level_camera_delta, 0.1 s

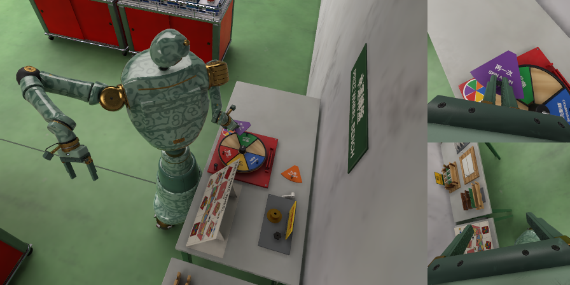R -478 997 556, 21 84 -50, -89 37 26, 110. L 166 1372 1125, 55 75 36, 55 0 -84, 11. Base. Camera 1501, 2 81 59, 100 -2 0

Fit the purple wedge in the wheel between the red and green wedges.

R500500500 L483501481499542501489
